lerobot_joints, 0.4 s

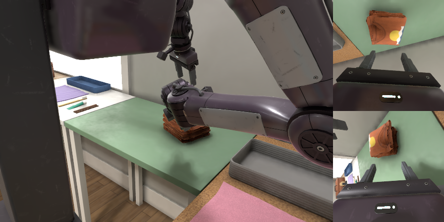R joints 23 33 -90 113 27 -46 90, 361 72 161, 60 48 -64, -8 -76 -65, 70. L joints 97 40 -115 113 -69 -26 -29, 495 177 253, 39 12 -91, 13 97 18, 70. Torso joints 898. Base. Camera -176 -428 482, 64 67 -38, 73 -68 2
{"right_j1.pos": 22.8, "right_j2.pos": 33.0, "right_j3.pos": -90.4, "right_j4.pos": 113.3, "right_j5.pos": 27.4, "right_j6.pos": -46.4, "right_j7.pos": 89.5, "right_grip.pos": 63, "left_j1.pos": 97.4, "left_j2.pos": 39.6, "left_j3.pos": -114.6, "left_j4.pos": 112.7, "left_j5.pos": -68.6, "left_j6.pos": -26.4, "left_j7.pos": -28.6, "left_grip.pos": 64, "t1.pos": 897.7, "forward.pos": 0.0, "left.pos": 0.0, "turn_left.pos": 0.0}

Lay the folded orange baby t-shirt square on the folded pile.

{"right_j1.pos": 22.8, "right_j2.pos": 33.3, "right_j3.pos": -90.3, "right_j4.pos": 113.8, "right_j5.pos": 26.6, "right_j6.pos": -46.4, "right_j7.pos": 89.6, "right_grip.pos": 63, "left_j1.pos": 98.7, "left_j2.pos": 56.5, "left_j3.pos": -115.4, "left_j4.pos": 123.6, "left_j5.pos": -61.5, "left_j6.pos": -27.5, "left_j7.pos": -37.0, "left_grip.pos": 64, "t1.pos": 897.7, "forward.pos": -0.1, "left.pos": 0.1, "turn_left.pos": 0.0}
